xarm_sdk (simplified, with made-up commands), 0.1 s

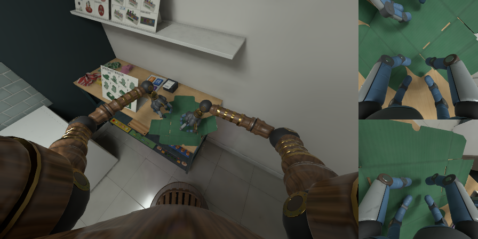R 616 3 31, -2 43 -90, 69 66 30, 57, tips 0 -37 178, 40 0 179, 0 40 179, -38 0 178. L 716 174 70, 0 -34 -94, -100 -3 1, 60, tips 0 40 179, 39 0 179, 0 -40 179, -40 0 179. Base. Head 5 55. Camera 110 6 859, 57 5 -82, 9 -100 0
right.set_servo_cartesian([615.8, 2.7, 31.3, 161.9, -17.9, 139.8])
right.set_gripper_position(250)
right.move_thumb(0.0, -37.5, 177.5)
right.move_index(39.5, 0.0, 178.7)
right.move_middle(0.1, 39.6, 178.8)
right.move_ring(-38.2, 0.2, 178.0)
left.set_servo_cartesian([715.8, 173.8, 69.8, 179.5, -19.6, -88.0])
left.set_gripper_position(260)
left.move_thumb(0.0, 39.7, 179.2)
left.move_index(39.3, 0.0, 178.9)
left.move_middle(0.0, -39.8, 178.8)
left.move_ring(-40.1, 0.1, 179.3)
base.move(0.0, 0.0, 0.0)
head.move(4.9, 55.0)

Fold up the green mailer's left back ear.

right.set_servo_cartesian([615.3, 3.0, 21.0, 161.8, -17.7, 139.8])
right.set_gripper_position(259)
right.move_thumb(0.0, -40.1, 178.8)
right.move_index(39.3, 0.0, 179.0)
right.move_middle(0.0, 39.3, 179.0)
right.move_ring(-40.2, 0.2, 179.0)
left.set_servo_cartesian([723.9, 192.0, 49.3, 179.8, -19.2, -87.5])
left.move_thumb(0.0, 40.3, 179.1)
left.move_index(39.9, 0.0, 178.5)
left.move_middle(0.0, -39.9, 178.5)
left.move_ring(-39.7, 0.5, 179.4)
